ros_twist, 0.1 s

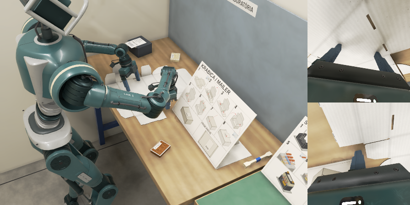R 527 -75 26, 0 -2 -100, 13 99 -2, 0. L 465 191 18, 16 -25 -95, 85 53 0, 100. Base. Camera -174 -1137 1136, 38 66 -65, 87 -50 1

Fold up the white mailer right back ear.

right_twist: {linear: {x: 0.001, y: -0.003, z: -0.043}, angular: {x: 0.02, y: 0.04, z: -0.02}}
right_gripper: {position: 0.000}
left_twist: {linear: {x: 0.001, y: 0.001, z: -0.026}, angular: {x: -0.02, y: 0.03, z: 0.02}}
left_gripper: {position: 0.100}
cmd_vel: {linear: {x: 0.000, y: 0.000}, angular: {z: 0.00}}
